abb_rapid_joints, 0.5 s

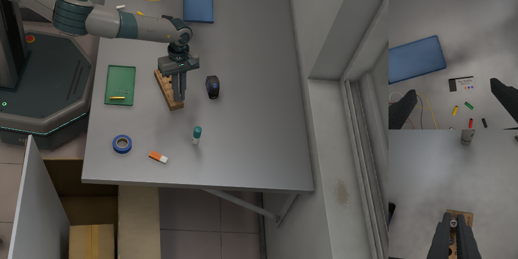R joints -61 140 41 85 100 -66 97, 703 -437 48, 13 -23 -97, -87 -49 0, 11. L joints 107 1 -85 61 -78 103 -118, 668 -60 233, 0 0 -100, 0 -100 0, 128. Torso joints 572. Camera 729 -1547 1538, 2 55 -83, 99 12 11
T_ROB_R: MoveAbsJ [-60.9,139.5,40.7,85.0,100.1,-65.6,96.8], vmax, fine, tool0;
T_ROB_R: g_MoveTo 10.6;
T_ROB_L: MoveAbsJ [106.6,1.0,-84.6,60.8,-78.2,102.8,-118.1], vmax, fine, tool0;
T_ROB_L: g_MoveTo 128.0;
Set_torso [572.3];

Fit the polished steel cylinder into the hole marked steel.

T_ROB_R: MoveAbsJ [-60.2,139.7,40.7,85.9,100.3,-66.1,97.4], vmax, fine, tool0;
T_ROB_R: g_MoveTo 35.5;
T_ROB_L: MoveAbsJ [106.6,1.0,-84.6,60.8,-78.2,102.8,-118.0], vmax, fine, tool0;
